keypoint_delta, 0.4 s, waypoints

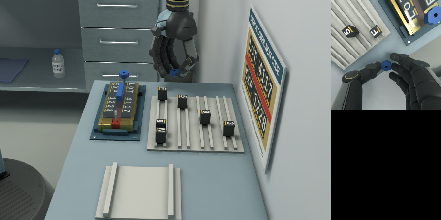R 40 509 1069, 0 100 -1, -76 0 65, 23, tips 0 -23 175, 30 19 178, 0 24 178, -30 21 178. Base. Camera 572, 1 52 85, 100 -2 0

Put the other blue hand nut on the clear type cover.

R475458460494500523507499481t500505499i500497499m500494499r500497499 B500500500
